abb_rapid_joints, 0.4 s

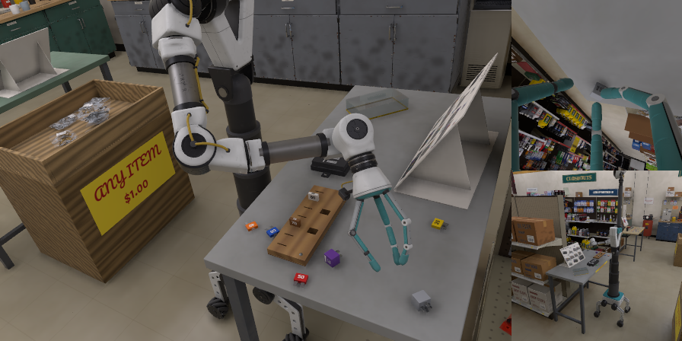R joints 30 38 -52 95 2 -83 -1, 658 -373 945, 52 -47 -72, 67 74 0, 34, tips 0 -45 199, 11 7 200, -11 7 200. Torso joints 532. Base. Camera 833 -1005 1636, -52 65 -55, 83 54 -15
MoveAbsJ [29.7,38.4,-52.4,94.9,1.6,-83.5,-1.4], vmax, fine, tool0;
g_MoveTo 34.5;
Set_thumb [0.0,-44.5,199.3];
Set_index [11.4,6.6,199.5];
Set_middle [-11.4,6.6,199.5];
Set_torso [532.2];
Set_base [0.0,0.0,0.0];

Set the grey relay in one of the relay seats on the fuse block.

MoveAbsJ [32.9,39.1,-52.7,93.4,3.8,-81.3,-4.3], vmax, fine, tool0;
Set_thumb [0.0,-44.8,199.8];
Set_index [11.3,6.6,199.7];
Set_middle [-11.3,6.6,199.7];
Set_base [-0.1,0.0,0.0];
